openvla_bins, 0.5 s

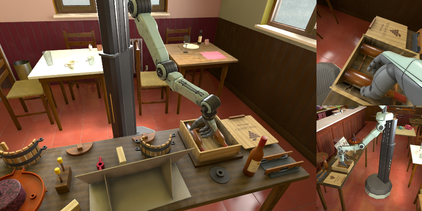R 227 142 1094, -52 57 63, 85 28 45, 57, tips 20 18 149, 27 94 150, 5 94 150, -16 94 145. Base. Camera 810, 2 -82 -57

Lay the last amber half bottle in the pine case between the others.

111 97 98 115 180 133 157 128 121 128 128 134 128 128 135 128 128 135 128 128 128 128
